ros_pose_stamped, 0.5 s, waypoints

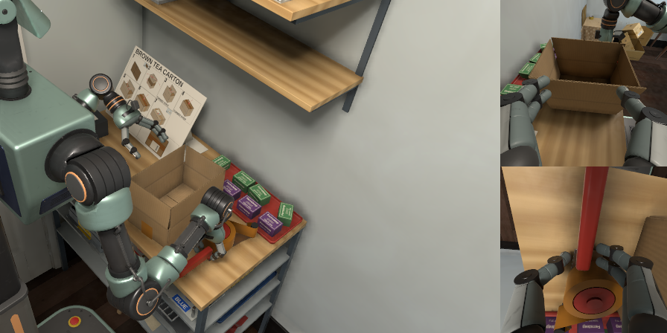R 385 -297 43, 1 5 -100, -11 99 5, 37, tips 0 -28 146, 12 26 146, -12 26 147. L 444 26 224, 8 -86 -50, -100 -9 0, 99, tips 0 59 146, 12 -58 147, -12 -58 147. Base. Camera -304 -795 1178, 64 38 -67, 62 -76 16
right_pose: {position: {x: 0.3849, y: -0.2971, z: 0.0430}, orientation: {x: -0.056, y: 0.998, z: 0.027, w: 0.008}}
right_gripper: {position: 0.0367}
right_thumb: {thumb_x: 0.0000, thumb_y: -0.0275, thumb_z: 0.1455}
right_index: {index_x: 0.0115, index_y: 0.0263, index_z: 0.1464}
right_middle: {middle_x: -0.0115, middle_y: 0.0262, middle_z: 0.1466}
left_pose: {position: {x: 0.4441, y: 0.0263, z: 0.2237}, orientation: {x: 0.637, y: -0.585, z: 0.371, w: 0.338}}
left_gripper: {position: 0.0993}
left_thumb: {thumb_x: 0.0000, thumb_y: 0.0586, thumb_z: 0.1455}
left_index: {index_x: 0.0115, index_y: -0.0575, index_z: 0.1468}
left_middle: {middle_x: -0.0115, middle_y: -0.0579, middle_z: 0.1469}
base: {forward: 0.0000, left: 0.0000, turn_left: 0.000}

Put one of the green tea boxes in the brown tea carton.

right_pose: {position: {x: 0.3891, y: -0.3073, z: 0.1300}, orientation: {x: 0.047, y: 0.975, z: 0.215, w: 0.005}}
right_gripper: {position: 0.0707}
right_thumb: {thumb_x: 0.0000, thumb_y: -0.0465, thumb_z: 0.1455}
right_index: {index_x: 0.0115, index_y: 0.0452, index_z: 0.1464}
right_middle: {middle_x: -0.0115, middle_y: 0.0459, middle_z: 0.1466}
left_pose: {position: {x: 0.4442, y: 0.0250, z: 0.2239}, orientation: {x: 0.637, y: -0.585, z: 0.371, w: 0.337}}
left_gripper: {position: 0.0998}
left_thumb: {thumb_x: 0.0000, thumb_y: 0.0596, thumb_z: 0.1452}
left_index: {index_x: 0.0115, index_y: -0.0579, index_z: 0.1467}
left_middle: {middle_x: -0.0115, middle_y: -0.0583, middle_z: 0.1469}
base: {forward: 0.0001, left: 0.0001, turn_left: 0.000}
